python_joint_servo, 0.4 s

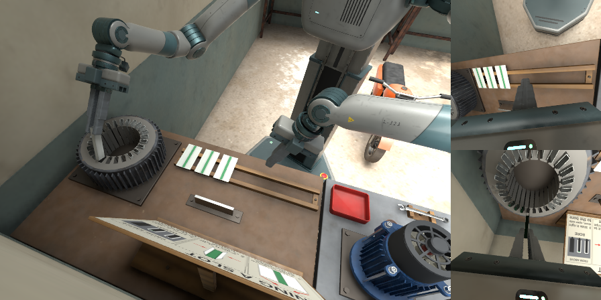R joints 43 26 -15 83 42 -75 -10, 835 -299 212, 65 28 -71, -40 92 1, 11. L joints 82 38 -110 121 64 -55 113, 510 86 105, 13 -30 -95, -37 87 -33, 0. Torso joints 784. Base. Camera 919 258 670, -48 -42 -77, -68 73 2
right.servo_j([0.755, 0.451, -0.269, 1.446, 0.739, -1.310, -0.173])
right.gripper.move(0.011)
left.servo_j([1.439, 0.665, -1.911, 2.106, 1.118, -0.957, 1.972])
left.gripper.move(0.000)
torso.move(0.784)
base.move(0.000, 0.000, 0.000)

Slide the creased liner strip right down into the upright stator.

right.servo_j([0.758, 0.448, -0.280, 1.431, 0.731, -1.317, -0.175])
